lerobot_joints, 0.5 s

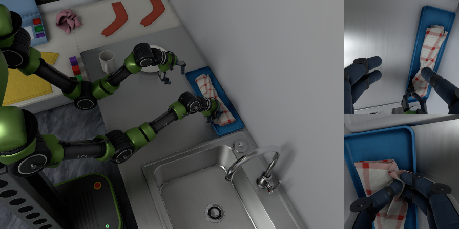R joints -16 39 59 -19 -42 -157, 805 -49 38, 31 1 -95, -95 -2 -31, 0, tips 0 -6 146, 12 6 147, -12 5 148. L joints -10 24 109 -12 -76 -169, 677 147 178, 31 2 -95, 95 7 31, 58, tips 0 38 145, 12 -37 147, -12 -37 146. Torso joints 659. Base. Camera 335 -793 1334, 18 53 -83, 94 -34 -1
{"right_j1.pos": -16.1, "right_j2.pos": 38.9, "right_j3.pos": 58.7, "right_j4.pos": -19.3, "right_j5.pos": -42.0, "right_j6.pos": -157.4, "right_grip.pos": 0, "right_thumb_x.pos": 0.0, "right_thumb_y.pos": -6.3, "right_thumb_z.pos": 146.4, "right_index_x.pos": 11.5, "right_index_y.pos": 6.0, "right_index_z.pos": 147.5, "right_middle_x.pos": -11.5, "right_middle_y.pos": 4.9, "right_middle_z.pos": 148.1, "left_j1.pos": -10.3, "left_j2.pos": 24.2, "left_j3.pos": 108.8, "left_j4.pos": -12.5, "left_j5.pos": -75.9, "left_j6.pos": -168.9, "left_grip.pos": 46, "left_thumb_x.pos": 0.0, "left_thumb_y.pos": 37.9, "left_thumb_z.pos": 145.5, "left_index_x.pos": 11.5, "left_index_y.pos": -37.4, "left_index_z.pos": 146.6, "left_middle_x.pos": -11.5, "left_middle_y.pos": -37.3, "left_middle_z.pos": 146.3, "t1.pos": 659.5, "forward.pos": 0.0, "left.pos": 0.0, "turn_left.pos": 0.0}

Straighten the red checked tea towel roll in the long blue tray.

{"right_j1.pos": -15.5, "right_j2.pos": 43.7, "right_j3.pos": 52.3, "right_j4.pos": -21.1, "right_j5.pos": -38.1, "right_j6.pos": -155.7, "right_grip.pos": 0, "right_thumb_x.pos": 0.0, "right_thumb_y.pos": 21.7, "right_thumb_z.pos": 129.4, "right_index_x.pos": 11.5, "right_index_y.pos": -15.8, "right_index_z.pos": 135.7, "right_middle_x.pos": -11.5, "right_middle_y.pos": -18.7, "right_middle_z.pos": 135.4, "left_j1.pos": -10.3, "left_j2.pos": 24.2, "left_j3.pos": 108.7, "left_j4.pos": -12.5, "left_j5.pos": -75.8, "left_j6.pos": -168.9, "left_grip.pos": 46, "left_thumb_x.pos": 0.0, "left_thumb_y.pos": 37.8, "left_thumb_z.pos": 145.5, "left_index_x.pos": 11.5, "left_index_y.pos": -38.2, "left_index_z.pos": 147.0, "left_middle_x.pos": -11.5, "left_middle_y.pos": -37.4, "left_middle_z.pos": 146.3, "t1.pos": 659.5, "forward.pos": 0.0, "left.pos": -0.1, "turn_left.pos": 0.0}
